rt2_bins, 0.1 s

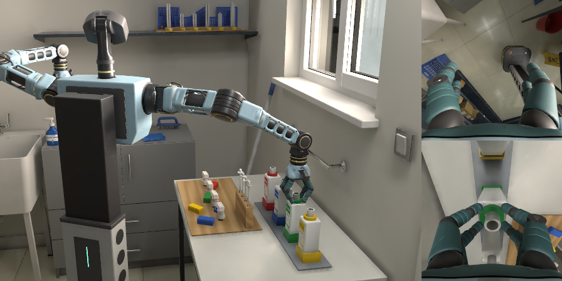R 125 -710 173, 0 0 -100, -48 88 0, 29, tips 19 -22 130, 19 23 130, -19 23 130, -19 -24 130. L 341 409 436, 0 0 -100, 0 -100 0, 112, tips 19 66 131, 19 -66 131, -19 -66 131, -19 66 131. Base. Camera -1424 -888 840, 91 30 -28, 31 -95 0

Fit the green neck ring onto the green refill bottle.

0 130 132 141 128 127 132 200 128 129 128 128 126 129 128 127 128 128 130 129 128 128 128 128 128 128 0 128 128 128 128 128 128 128 128 128 128 128 128 128 128 128
